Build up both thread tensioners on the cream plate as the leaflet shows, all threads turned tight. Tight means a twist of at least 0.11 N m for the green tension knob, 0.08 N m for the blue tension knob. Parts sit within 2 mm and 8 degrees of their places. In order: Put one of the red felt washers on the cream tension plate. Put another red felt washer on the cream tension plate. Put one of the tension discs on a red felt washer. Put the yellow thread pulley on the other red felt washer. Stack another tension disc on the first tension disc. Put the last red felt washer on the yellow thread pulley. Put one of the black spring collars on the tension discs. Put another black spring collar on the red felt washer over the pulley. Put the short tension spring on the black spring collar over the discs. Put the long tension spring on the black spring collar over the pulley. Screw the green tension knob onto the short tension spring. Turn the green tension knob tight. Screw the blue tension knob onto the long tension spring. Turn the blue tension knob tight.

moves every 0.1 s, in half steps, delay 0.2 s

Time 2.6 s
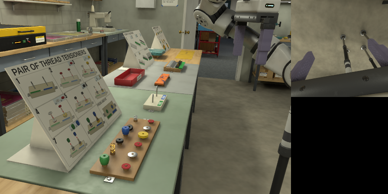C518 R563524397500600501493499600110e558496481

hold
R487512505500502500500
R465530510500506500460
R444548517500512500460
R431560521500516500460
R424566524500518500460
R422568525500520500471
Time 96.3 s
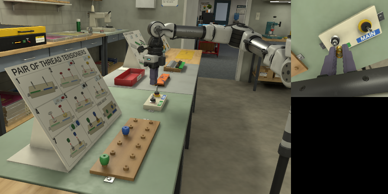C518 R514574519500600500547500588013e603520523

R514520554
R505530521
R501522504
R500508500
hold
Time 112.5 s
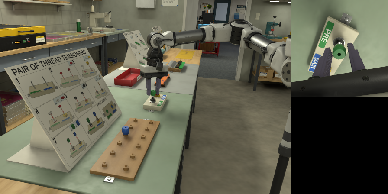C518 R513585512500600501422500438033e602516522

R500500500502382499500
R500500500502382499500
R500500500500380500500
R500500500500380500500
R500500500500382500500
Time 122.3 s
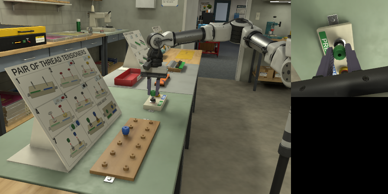C518 R513586511500600500404500528024e602514521

R499500503500578500500
R499500503500544500500
R498500501500518500500
hold
R502500499500500500500
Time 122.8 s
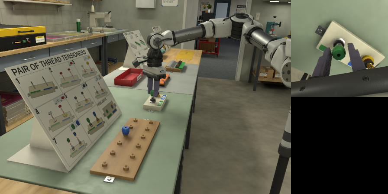C518 R513586512500600501446500584034e601509519

hold
R500500500
hold
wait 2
R500500500500452500500
R500500500500406500500
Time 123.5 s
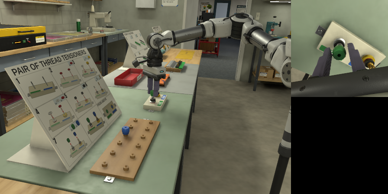C518 R513586512500600501446500584034e601509519

R501502502502390499500
R501500502503388501500
R500500500500386500500
R500500500500386500500
R499500498502386499500
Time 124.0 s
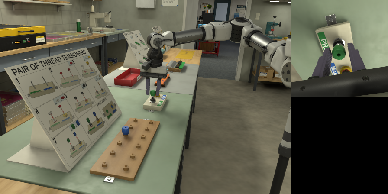C518 R513586512500600501401500513034e602513521

R502500499502388499500
R500500500500388500500
R501502502501388502500
R500502500503386501500
R499500498502386499500
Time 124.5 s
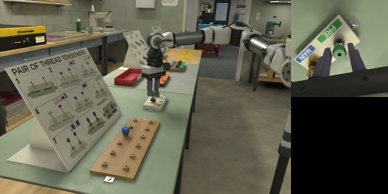C518 R513586512500600500441500419034e602518522

R500500500502388499500
R500500500500388500500
R500500500500386500500
R500500500502386499500
R500500500502388499500
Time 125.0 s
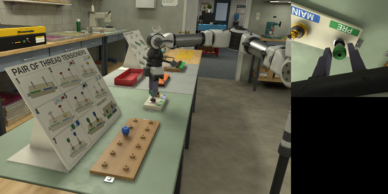C518 R513586512500600500543500409034e602522523

R500500500500388500500
R500500500500388500500
R500500500500386500500
R500500500502386499500
R500500500502388499500
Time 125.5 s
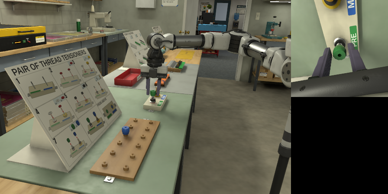C518 R513586512500600500600500493034e602526524

R500500500500388500500
R500500500500386500500
R500500500502386499500
R500500500503394501481
R500500500500424500500
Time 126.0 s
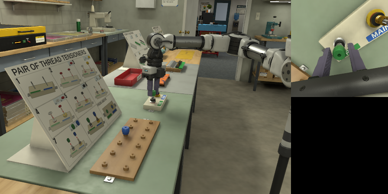C518 R513586512500600500554500584034e602528524

R500500500500456500500
R500500500500480500500
hold
hold
hold
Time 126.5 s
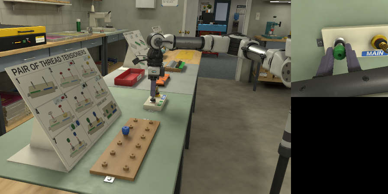C518 R513586511500600501506499600023e602530524

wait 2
R500500500500548500500
R500500500500596500500
R500500500498612501500
R500500500498612501500
R500500500498612501500e500500500
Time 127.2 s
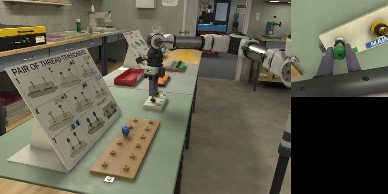C518 R513586511500600501549499587023e602529524

R500500500498614501500
R500500500498614501500
R500502500498612501500
R500502500498612501500
R500502500498614501500
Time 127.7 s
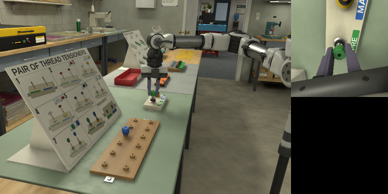C518 R513586512500600501600500499023e602527524

R498502501498614501500
R498502501500612500500
R498500501500612500500
R498500501500614500500
R498500501500614500500e502496499
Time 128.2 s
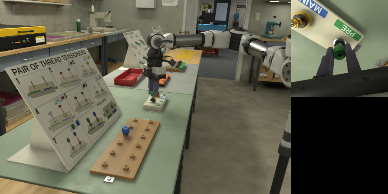C518 R513586511500600500547500412023e602524523

R498500501498612501500
R498500501498612501500
R498500501500614500500
R498500501500614500500
R498500501498612501500
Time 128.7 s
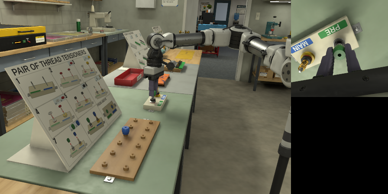C518 R513586511500600500437500422023e602520522

R498500501498612501500
R498500501500612500500
R498500501500614500500
R498500501500614500500
R498500501500612500500
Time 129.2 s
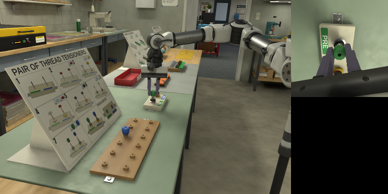C518 R513586511500600500400500507023e602516521

R498500501500606500510e498484494
R498500501500578500500
R498500501501544502500
R500500500500518500500
hold
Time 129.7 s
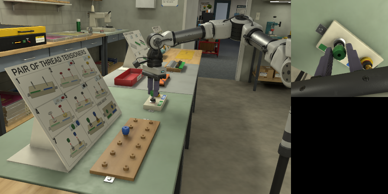C518 R513586512500600501442500582033e601511520

R500500500500500500500
hold
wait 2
R500500500500452500500
R500500500500406500500
R501502502500390500500
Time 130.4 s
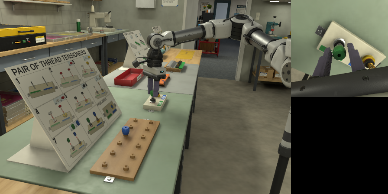C518 R513586512500600501442499582033e601510520

R500500500502388499500
R500500500502386499500
R500500500500386500500
R501502502500386500500
R500500500503386501500
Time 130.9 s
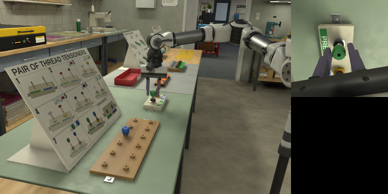C518 R513586512500600500400500491033e602515521

R499500498503388501500
R499500498500388500500
R500500500500388500500
R500500500502386499500
R500500500502386499500
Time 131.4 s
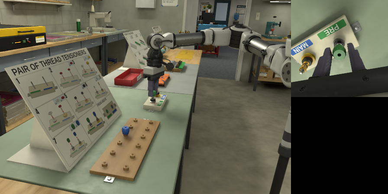C518 R513586511500600500460500408033e602520523

R500500500500388500500
R500500500500388500500
R500500500503386501500
R500502500503386501500
R500500500500388500500
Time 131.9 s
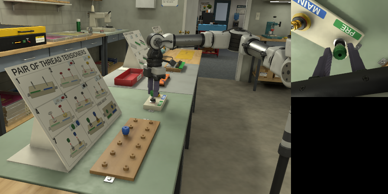C518 R513586512500600500561500421033e602524523

R500500500500388500500
R500500500502388499500
R500500500502388499500
R500500500502386499500
R500500500502386499500
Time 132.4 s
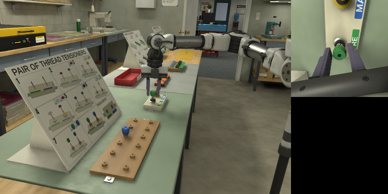C518 R513586512500600501599500515033e602527524

R500500500500388500500
R500500500500388500500
R501500502502392499482
R500500500502422499500
R499500498500456500500
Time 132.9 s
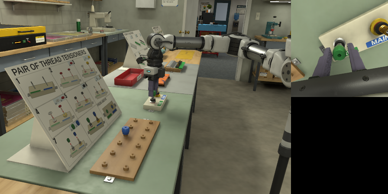C518 R513586512500600500535500594033e602529524

R500500500500482500500
hold
hold
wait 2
R500500500500546500500
R501500502500592500500
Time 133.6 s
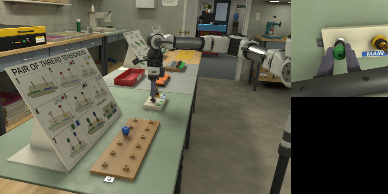C518 R513586511500600500506500600022e602530524

R501502502500608500500
R500502500498610501500
R500502500498612501500
R500502500498610501500e500498500
R500502500498610501500
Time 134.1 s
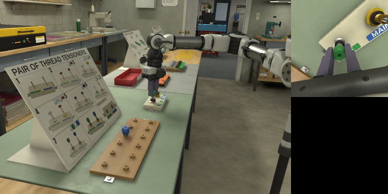C518 R513586512500600501580499561022e602527524

R500502500498610501500
R500502500498610501500
R500502500499610503500
R498502501499610503500
R498502501499610503500
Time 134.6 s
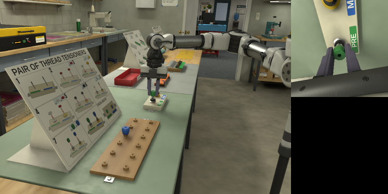C518 R513586512501600501596500472022e602526524

R498502501499610503500e504498501
R498502501499612503500
R498502501499612503500
R498502501499610503500
R498502501499610503500
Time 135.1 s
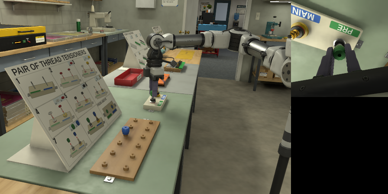C518 R513586512501600501524501403022e602523523

R498502501499610503500
R498502501499610503500
R498502501499606503500
R498502501498584501500
R498500501498560501500
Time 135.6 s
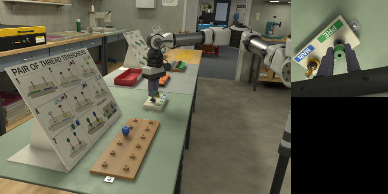C518 R513586511500600501428501430022e602519522

R499500503498548501500
R499500503499546503500e503500501
R499500503501546502500
R498500501501544502500
R500500500500486500500
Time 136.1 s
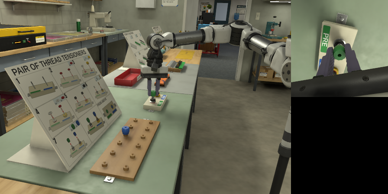C518 R513586511500600500401500483022e602517522

hold
hold
hold
hold
R500500500500520500500
R500500500500542500500
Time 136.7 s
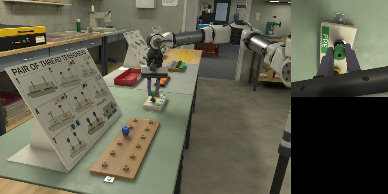C518 R513586511501600501401501486022e602517522

R500500500500552500500
R500500500500548500500
R500500500500530500500
hold
hold
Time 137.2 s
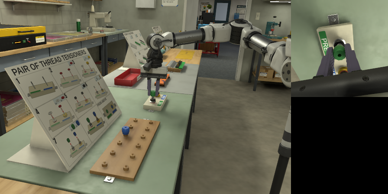C518 R513586511501600501402500519022e601515521

R500500500500502500512
hold
hold
hold
hold
hold
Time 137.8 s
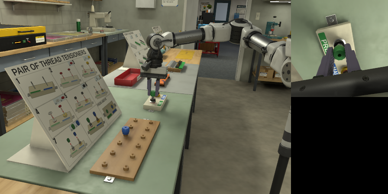C518 R513586511501600501403501524028e601514521

R500498500500498500505
R500484500500490500500
R499468496500476500500
R494460481500442500500
R489460461500410500500
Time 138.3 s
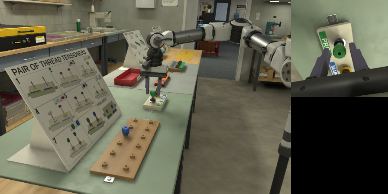C518 R513584511501600501402501519039e601514521

R483470444500396500500
R479484438500392500500
R477496434500392500500
R479502431500392500500
R479506431500392500500
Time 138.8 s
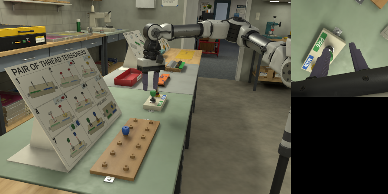C518 R508576497500600501429501429039e595514519

R477508434500392500500
R477508434500392500500
R477508434500392500500
R479508431500392500500
R479508431500392500500
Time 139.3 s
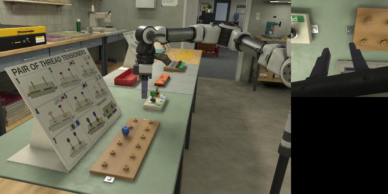C518 R503578480500600501514501401039e586518516

R477508434500392500500
R477508434500392500500
R477508434500392500500
R477506434500392500500
R479508433498392501500
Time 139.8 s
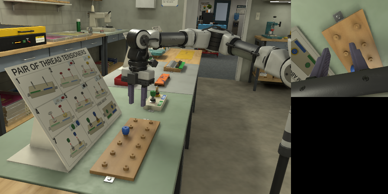C518 R496580462501600501592500461039e574523510

R479508433498392501500
R478510436501394502500
R479512439501396502500
R484516448500406500500
R487520462500424500500
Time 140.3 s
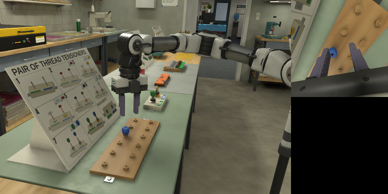C518 R490583444500600501582499557039e562527501

R492522477500456500500
R497520491
R499512498
hold
hold
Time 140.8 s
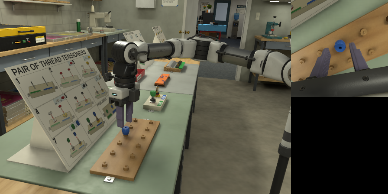C518 R488588437501600501548499588039e556530495

R501514502
R503530501
R502534499
R501528497
R502516499
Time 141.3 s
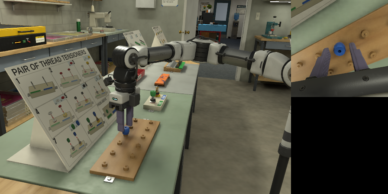C518 R488593437500600501548499588039e556533495

R502506499
hold
R500500500501500502476
hold
hold
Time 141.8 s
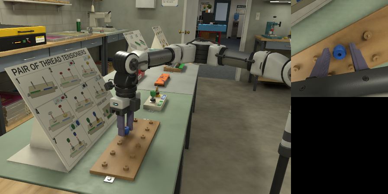C518 R489595436500600501548499588039e556534495

hold
hold
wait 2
R500498500500500500492
hold
R500500500
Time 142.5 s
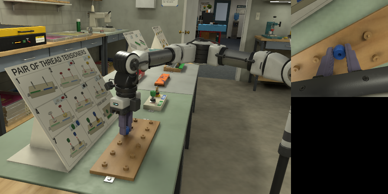C518 R489595437500600501548499588023e556534496

hold
R500500500
R500490500
R501478504
R507464521
R513456544
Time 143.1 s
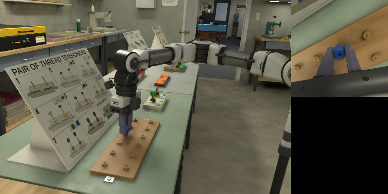C518 R489593437500600501548499588023e557533496

R523462573
R528474594
R531484604499500498500e563500555
R532486605e564504550
R532486605
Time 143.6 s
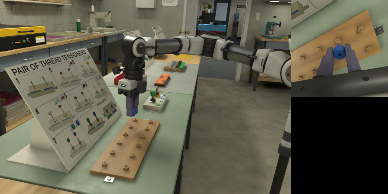C518 R494584454499600501548500588023e566529505

R532484605
R532486605
R532486605
R532486605
R531484604
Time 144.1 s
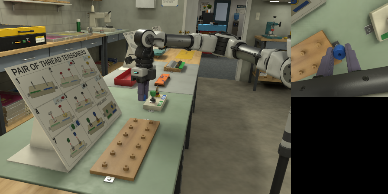C518 R503580483500600500548500588023e584529517

R532484605
R532486605
R532486605
R529486604
R528492600
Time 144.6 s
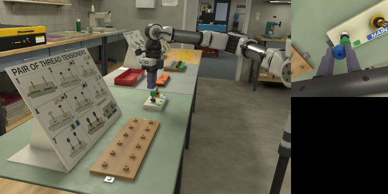C518 R513576515500600500548500588023e601527524

R526502588
R517520557
R508530525
R502522506
R500508500501498502500
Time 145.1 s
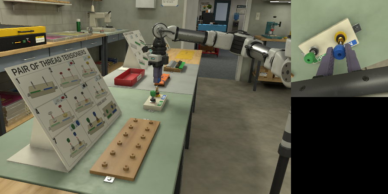C518 R518578533501600500548500588023e607528525

hold
hold
hold
R500502500
R500504500
R498506501
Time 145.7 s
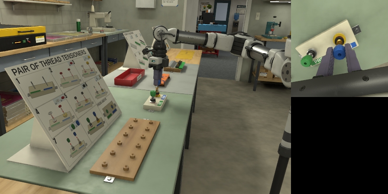C518 R518580533500600500547500588023e608529525

R497508499
R500510500
R500510500
R500500500
hold
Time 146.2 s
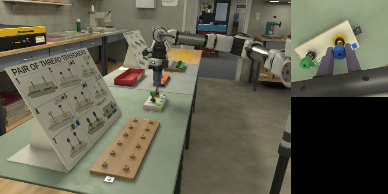C518 R518581533500600500547500588023e607530525

hold
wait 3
R500500500500550500500
R500502500500600500500
R500502500498618501500
R500502500498618501500
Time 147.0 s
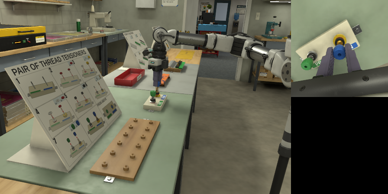C518 R518581533500600501568499573023e608530525

R500502500498618501500
R500502500498618501500
R500502500498620501500
R500502500498614501500e504502501
R500502500498586501500
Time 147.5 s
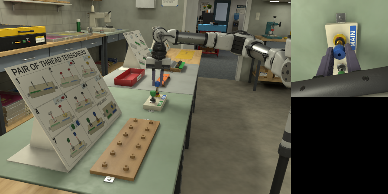C518 R518581533500600501598500482023e607528525

R500502500501556502500
R500502500501542502500
R500502500500540500500
R500502500500538500500
R500502500500544500500
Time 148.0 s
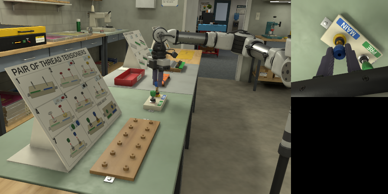C518 R518581533500600501561500421023e608527525

R500502500498572501500
R498502501498602501500
R498502501500616500500
R500502500500618500500
R500502500500618500500
